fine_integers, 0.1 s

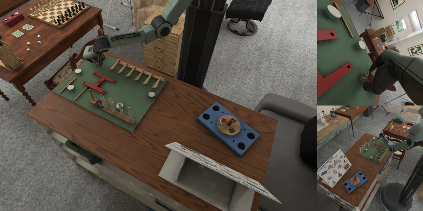R 470 -535 922, -38 -5 -93, 15 -99 0, 23, tips 19 27 149, 19 85 150, 8 53 89, -13 48 80. Base. Camera 1226 194 1851, -53 -20 -82, -38 92 2
46981,-53518,92203,30494,2334,-6013,2319,1919,2677,14861,1946,8539,15035,814,5273,8940,-1332,4823,7955,0,0,0

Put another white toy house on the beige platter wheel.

47003,-53519,92026,30479,2339,-5961,2329,1928,2667,14860,1905,8534,15031,807,5264,8890,-1332,4821,7965,16,0,4
